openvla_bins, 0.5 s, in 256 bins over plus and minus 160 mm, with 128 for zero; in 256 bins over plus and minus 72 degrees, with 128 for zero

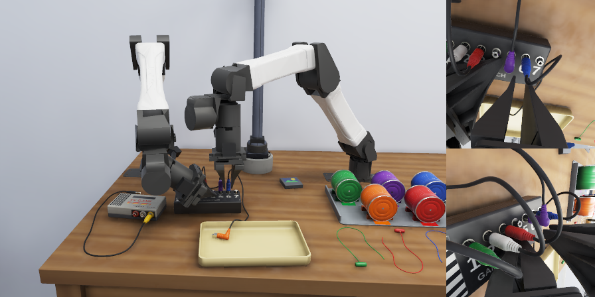R -26 108 940, 77 53 36, 60 -80 -11, 0. L 11 85 928, 1 98 18, 100 -2 3, 14. Camera 426, 0 -95 -30

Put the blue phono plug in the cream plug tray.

128 128 128 128 128 128 0 130 129 141 128 128 128 50
